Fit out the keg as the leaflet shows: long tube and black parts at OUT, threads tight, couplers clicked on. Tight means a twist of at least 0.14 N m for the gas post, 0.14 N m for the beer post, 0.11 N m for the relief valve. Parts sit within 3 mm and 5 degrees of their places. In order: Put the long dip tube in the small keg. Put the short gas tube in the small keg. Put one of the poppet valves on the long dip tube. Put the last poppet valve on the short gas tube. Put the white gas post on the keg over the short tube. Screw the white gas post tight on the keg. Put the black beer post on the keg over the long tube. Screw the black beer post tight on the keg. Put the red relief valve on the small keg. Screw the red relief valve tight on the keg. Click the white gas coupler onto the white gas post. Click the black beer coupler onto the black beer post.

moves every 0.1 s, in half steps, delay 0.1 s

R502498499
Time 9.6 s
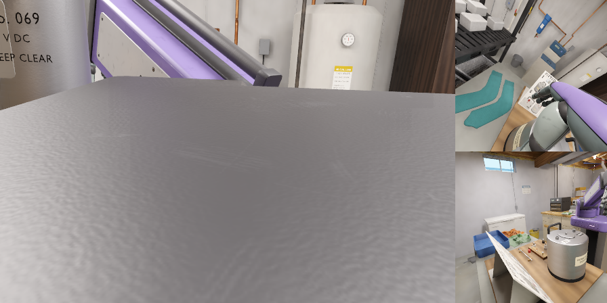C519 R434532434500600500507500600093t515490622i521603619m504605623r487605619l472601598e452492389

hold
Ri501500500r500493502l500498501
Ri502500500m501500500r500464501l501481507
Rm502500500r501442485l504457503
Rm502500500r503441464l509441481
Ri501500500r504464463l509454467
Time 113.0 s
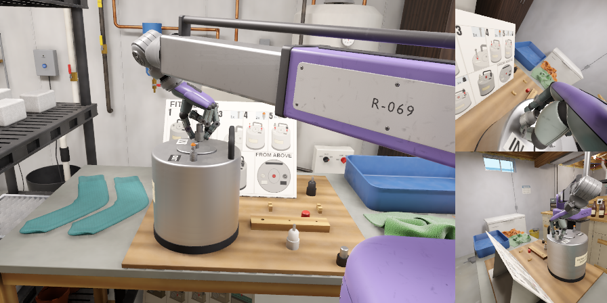C519 R483561462500600500599500515021t514528622i524564623m506564623r492528565l484530556e473512435

R500498497500406500500t500500499i500501500m500501499
R502498496500384500500t500496500i500504500m500504500
R502498496501378502500
R503498498501378502500t500498500i500503500r500501500l500500501
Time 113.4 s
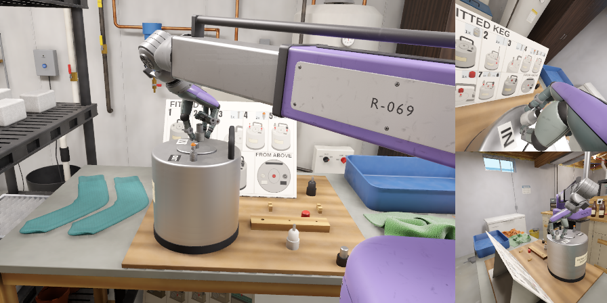C519 R482561462500600499566501575027t514525622i524567623m506568622r492528565l484530556e484512420

R503498498501378502500i500502500r500501505l499500505
R503498498502378503500t501501500r499501506l500499507
R504498499502378503500r499500506l499501509
R504496499502378503500r500500505l500501505
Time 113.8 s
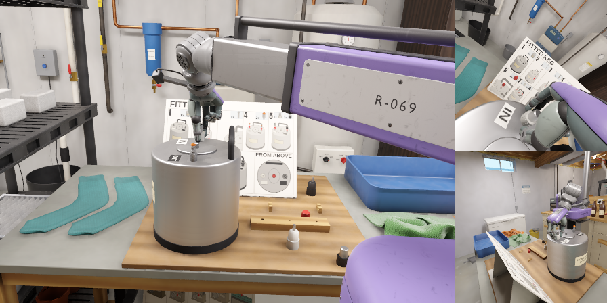C519 R482561462501600499489501599028t515526622i524569623m506569622r492529572l483530563e505512415

R504496499500380503500r500501503l500501503
R504498499500378503500r500501503l500501502
R503498500500380503500l500501502
R503498500499378506500r500501502l500501502
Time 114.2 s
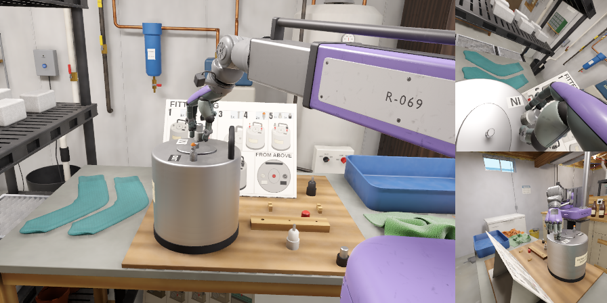C519 R483561462502600500420501560028t515526622i524569623m506569622r492530576l482531567e519512426

R503496500498378504500r500501502l500501504
R503498500498378504500
R500498500497386502500
R500498500497422502500
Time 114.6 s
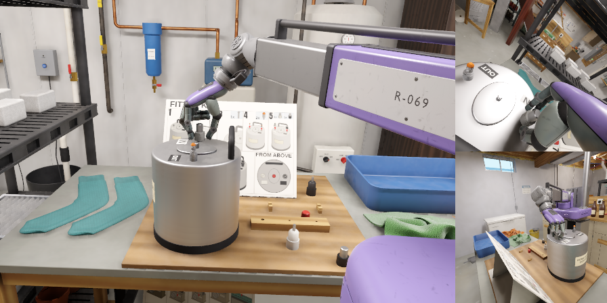C519 R483561462500600501401500484028t515526622i524569623m506569622r492531578l482532570e520512447

R502496499
hold
hold
hold
Rt500504500i500496500m500497500
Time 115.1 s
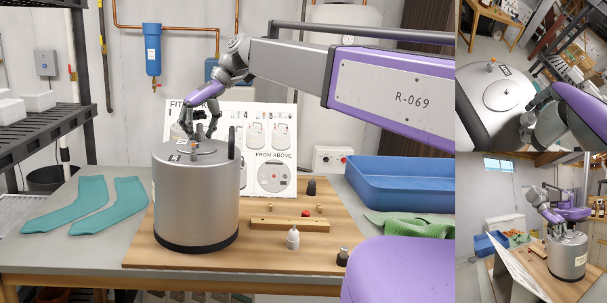C519 R483561462500600499405500469028t515526622i524569623m506569622r492531579l482532570e519512451

Rt500505500i500494500m500496500
Rt500505500i500494499m500496500
R502498499500502500500t500499500i500494499m500496500
R502498499500504500500t500499500i500499500m500496500
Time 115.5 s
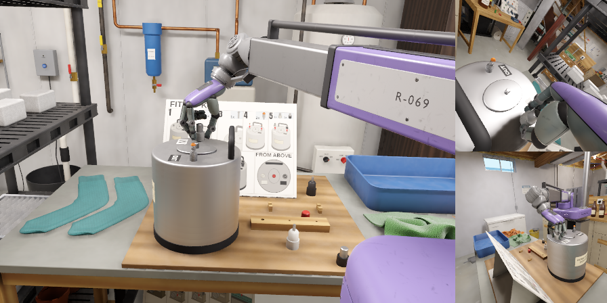C519 R483561462500600499405500470021t515529622i524564623m506564623r492531579l482532570e519512451

R503498498500506500500t500504499m500499500
R503498498500518500500t501513496i499496499m500498498r500499497l500500498
R503498498500536500500t502518494i499492498m499494497r500499496l501499496
R502498499500568500500t502513496i499494499m499494498r500499496
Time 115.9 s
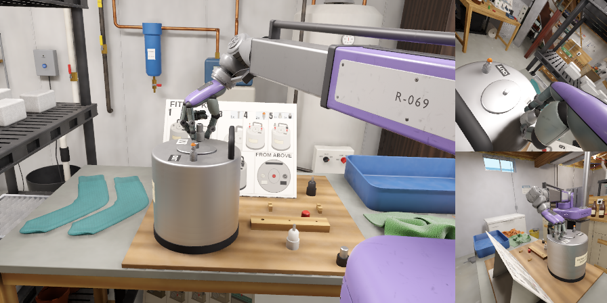C519 R483561462500600499402500482019t515531621i524564623m506564622r492530576l482532568e520512448

R500496497502598499500i499493498r500499496l502499496
R502496496502614499500t502513496r500499496l501500496
R502498496503618500500t502515495i498491498m500494498r500499496l501500496
R502498499503618500500t503517494m500493497r500499496l501499496
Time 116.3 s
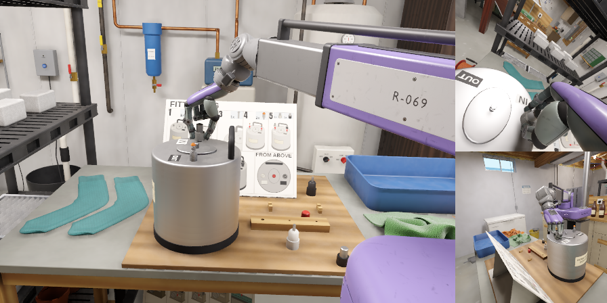C519 R483562462500600498414501551018t514531621i524564623m506563623r492529572l483531563e521512430

R500496497503618500500i498490498m500492497r500499496l501500496
R500496497502618499500r500499496l500500497
R500498497502616499500r500499496l500500498
R502498499503618498500
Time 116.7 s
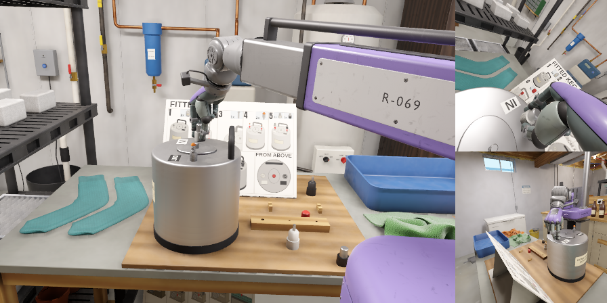C519 R483561462499600498476501597017t514531621i524563623m506563622r492528568l484531558e509512416

R502496499503618498500t504517494r500500497l500500499
R502496499500618497500
R502496499500618497500
R502496499500618497500
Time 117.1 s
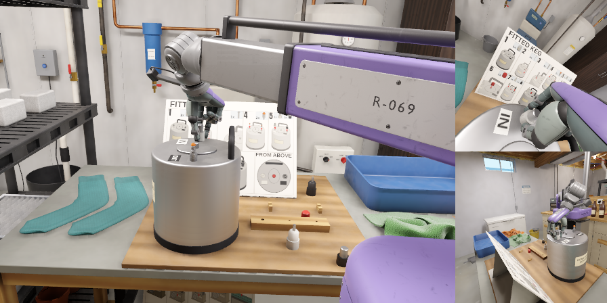C519 R483561462498600500553501585017t515531622i524563623m506562622r492528566l483531557e489512417

R502496499500618497500m500493497r500501498
R503496500498620497500
R503496500496612498500
R503496500498574497500
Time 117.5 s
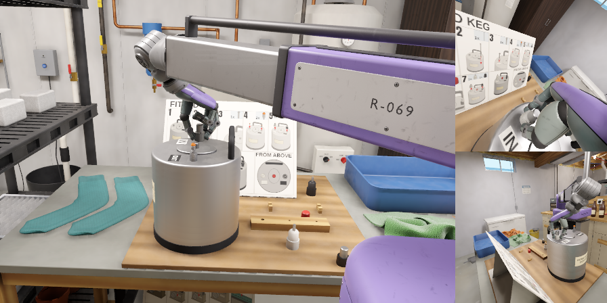C519 R483561462499600501598500522017t514531622i524563623m506562622r492529565l483531557e474512433

R502496499499532498500
hold
hold
Rt504515495i498493498m500495498r499500498
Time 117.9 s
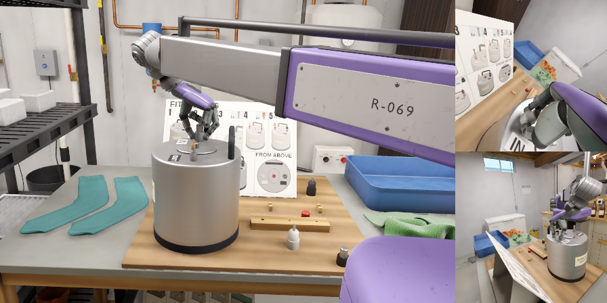C519 R483561462500600501600500508017t514531622i524562623m506563622r492529565l483531557e473512437

hold
Ri498492498
R503494498t504512496i499493498m500496498
hold
hold
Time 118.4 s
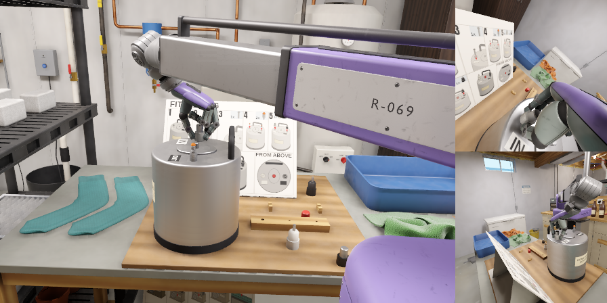C519 R483561462500600501600500508018t515530622i524563623m506563622r492528564l483531557e473512437

hold
Rt501506498i499497499m500498499r500500499
R503496500500498500500t499500500i500500501m500500501r501500500
R502496499500492500500t500499500i500501500m500501500r499500500
R502498499500478500500i500501500r499500500
R502498499500446500500t501500500m500501500
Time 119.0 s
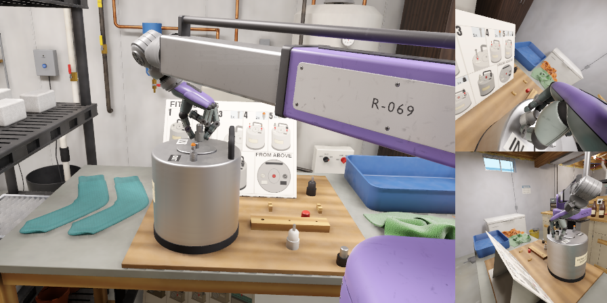C519 R483561462500600501599500514022t515528622i524565623m506564622r492528565l483531557e473512435

R502498499500414500500t500499500i500501500m500501500r500500499
R502498496500396500500t500497500i500503500m500503500
R502498496501390502500
R503498498501388502500r500500503l500500502
